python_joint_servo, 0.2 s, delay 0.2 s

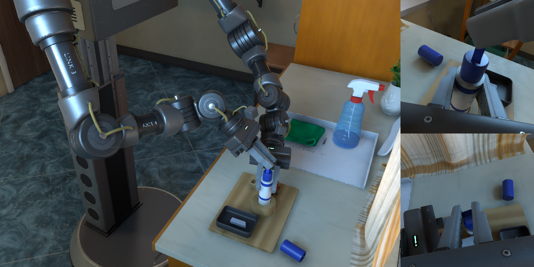R joints 30 16 -73 97 36 -65 -146, 569 -54 184, 78 11 -62, 13 -99 -1, 14. L joints 38 10 -70 52 -19 18 -150, 572 -60 104, 31 -88 -36, -94 -34 0, 31. Torso joints 846. Base. Camera 846 -818 827, -44 69 -57, 84 54 0
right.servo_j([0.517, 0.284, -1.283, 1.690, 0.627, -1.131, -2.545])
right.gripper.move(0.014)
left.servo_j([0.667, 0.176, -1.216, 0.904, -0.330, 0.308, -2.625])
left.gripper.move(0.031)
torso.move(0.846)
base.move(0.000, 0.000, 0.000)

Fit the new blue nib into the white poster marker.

right.servo_j([0.505, 0.276, -1.274, 1.656, 0.601, -1.106, -2.527])
right.gripper.move(0.000)
left.servo_j([0.668, 0.176, -1.216, 0.902, -0.331, 0.310, -2.624])
left.gripper.move(0.000)
